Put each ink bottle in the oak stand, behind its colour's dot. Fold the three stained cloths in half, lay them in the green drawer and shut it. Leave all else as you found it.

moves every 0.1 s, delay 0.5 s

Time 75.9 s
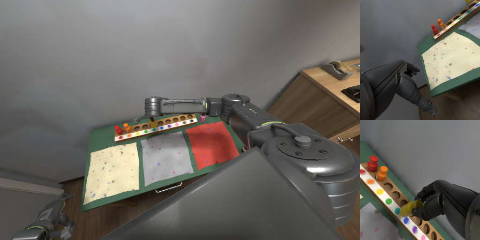C555 R458637354501600499456501590015t513524604i520553606m505553605r492536547l482535543e544590329 L404640255500600500546500411081t513510603i518411604m503410605r489410602l476412586e419592159 E472555

R491523502
R500516501
R503508501500500501500
hold
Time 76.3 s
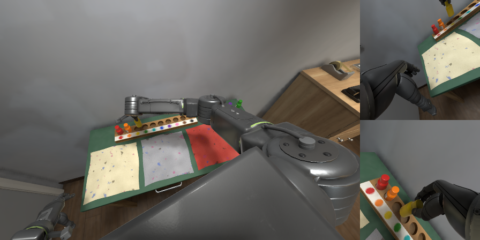C555 R439642356501600499450501586015t513524604i520553606m505553605r492536547l482535543e526590326 L405640255500600500546500411081t513510603i518411604m503410605r489410602l476412586e420592159 E472555

hold
hold
hold
hold
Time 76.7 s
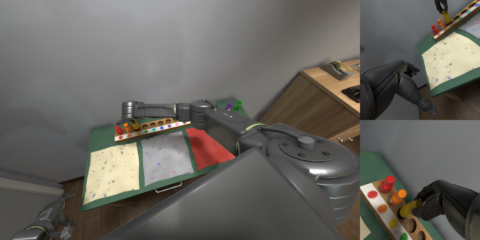C555 R436648357501600500449500586015t513524604i520552606m505553605r492536547l482535543e522592324 L405640255500600500546500411081t513510603i518411604m503410605r489410602l476412586e420592159 E472555

R503499500
hold
hold
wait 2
R501502498
